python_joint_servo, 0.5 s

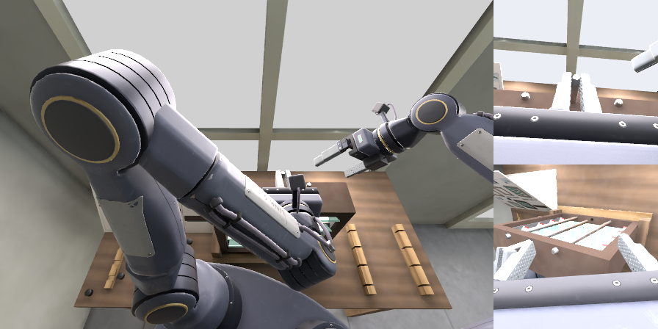R joints 30 42 71 91 -27 72 -164, 445 -46 379, -11 54 -83, 42 -74 -53, 110. L joints -49 23 21 132 -82 90 137, 352 66 397, 86 37 -35, 39 -92 -1, 11. Torso joints 572. Base. Camera 42 29 819, 57 24 -78, 39 -92 0
right.servo_j([0.530, 0.733, 1.237, 1.586, -0.463, 1.262, -2.856])
right.gripper.move(0.110)
left.servo_j([-0.859, 0.408, 0.373, 2.311, -1.432, 1.571, 2.384])
left.gripper.move(0.011)
torso.move(0.572)
base.move(0.000, 0.000, 0.000)

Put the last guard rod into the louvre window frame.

left.servo_j([-0.862, 0.489, 0.354, 2.346, -1.461, 1.562, 2.493])
left.gripper.move(0.006)
